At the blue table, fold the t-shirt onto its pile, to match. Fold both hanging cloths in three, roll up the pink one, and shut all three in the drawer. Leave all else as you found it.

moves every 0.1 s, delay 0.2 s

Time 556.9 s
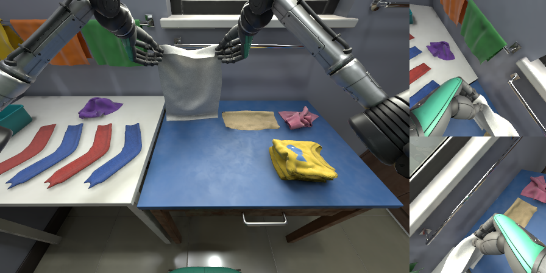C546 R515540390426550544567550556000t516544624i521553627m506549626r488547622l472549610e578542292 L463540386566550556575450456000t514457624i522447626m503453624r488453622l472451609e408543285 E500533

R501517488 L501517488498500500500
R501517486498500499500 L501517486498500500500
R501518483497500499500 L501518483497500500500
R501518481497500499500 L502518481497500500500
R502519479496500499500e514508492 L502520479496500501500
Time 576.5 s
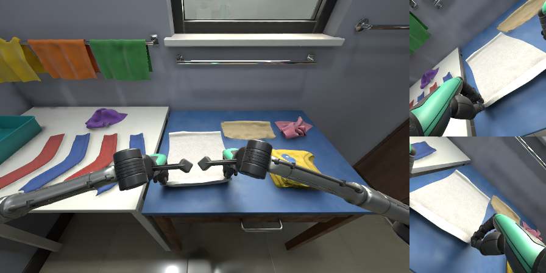C543 R521611320500600495491505600000t516542625i522549625m508551626r488547622l472548610e603574268 L468611315500600495509495401000t517459625i522446627m504453623r487453622l472451609e391569260 E500533

hold
hold
R500502500
hold
hold
hold
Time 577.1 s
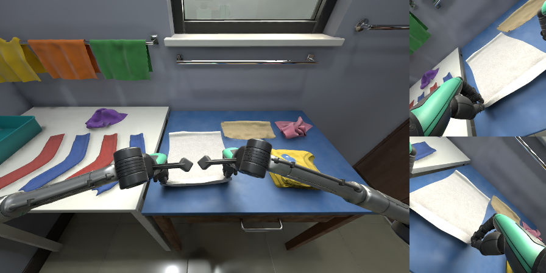C543 R521611320500600495491505600000t516542625i522549625m508551626r488547622l472548610e603574268 L468611316500600495509495401000t517459625i522446627m504453623r487453622l472451609e391569261 E500533

R500495507498500500500 L500496507498501499500
R500491514497501500500 L499492515496501499500
R499490518496501500500 L499490520496501500500
R499492518496501499500 L500492519496501500500
R499493518496500499500 L500493519496501500500
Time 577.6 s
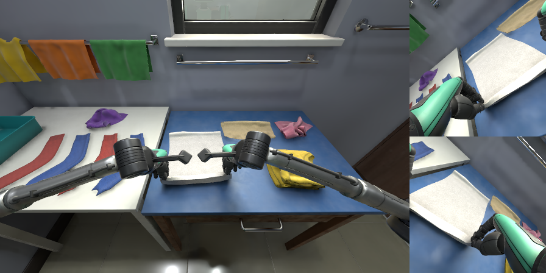C543 R521609324500600492492508599000t517542625i522549625m508551626r488547622l472548610e602573269 L468609319501600492508492401000t517459625i522446627m504453623r487453622l472451609e391568262 E500533

R499495518496500500500e491493511 L500494519496500500500
R500496518496501500500 L499496519496500500500
R500498518495501500500i496479489 L500498518496500499500
R500500518495500500500 L500500518495500499500
R499501518495500500500 L500501518495500500500
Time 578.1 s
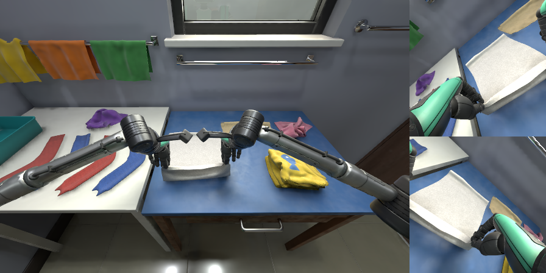C543 R521607333501599485493515599000t517542625i522549625m508551626r488547622l472548610e597571275 L467607329501599484507484402000t517459625i522446627m504453623r487453622l472451609e395568268 E500533

R500503518495500500500 L500503518495500500500
R500505517495500499500 L499504518495500500500
R500506518495500499500 L499506518495500499500
R499508518495500500500 L500508518495500499500
R499510518495500500500 L500510518495500500500
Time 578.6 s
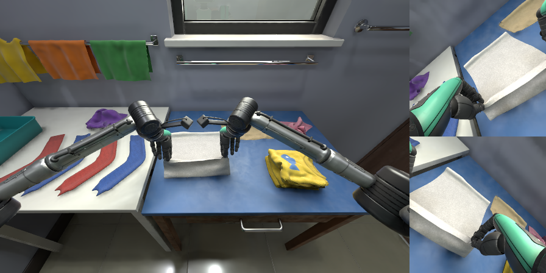C543 R521608341501597476493524597000t516542625i522550625m508551626r488547622l472548610e591570280 L467608337502597476507476403000t517459625i522446627m504453623r487453622l472451609e401568273 E500533

R500512517495500500500 L500511518495500500500
R500513517495500499500 L500513518495500500500
R500515517494500499500 L499515518495500500500
R499516517494500500500 L500516518494500500500
R500517516495500500500 L500516517494500499500
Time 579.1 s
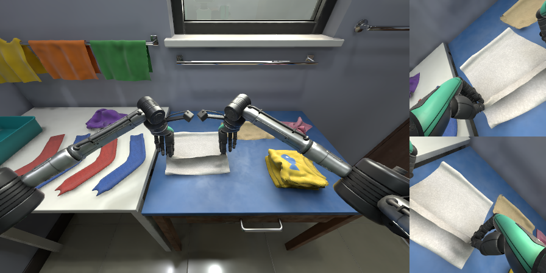C543 R521614350502594466493534594000t516542625i522550626m508552626r488547622l472548610e584570284 L467614347502594466507465406000t517459625i522446627m504453623r487453622l472451609e408569278 E500533

R500511511497500500500 L500511510
hold
hold
hold
hold
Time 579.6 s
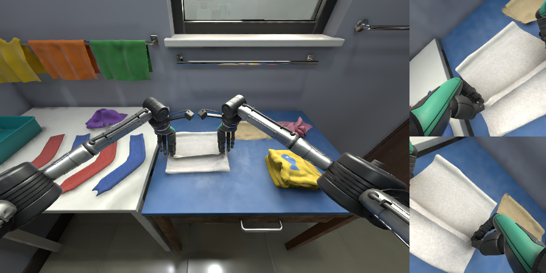C543 R521619356503591459493541591000t516542625i522550626m508552626r488547622l472548610e576569287 L467619352503591459506459409000t517459625i522446627m504453623r487453622l472451609e414569282 E500533

L500500501
hold
R500501500499500500500 L500500501499500500500
R500502502497500500500 L500501502497500500500
R499504504496501499500 L501503505495500500500
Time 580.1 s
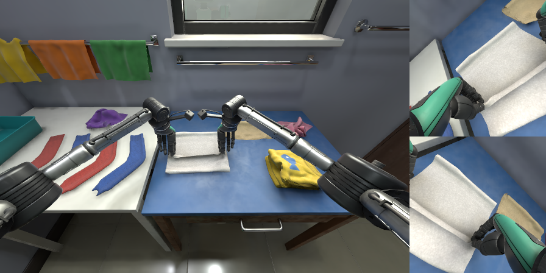C543 R521619356503591460493540591000t516542625i522550626m508552626r488547622l472548610e576569287 L467619352503591460506459409000t517459625i522446627m504453623r487453622l472451609e414569282 E500533

R499505505494501499500 L500505507494501500500
R499506505494501499500 L500507507494501500500
R499505506494500500500 L500506507494501500500
R500506505494500500500 L500505506494500500500
R500505504495500500500 L500504506495500500500
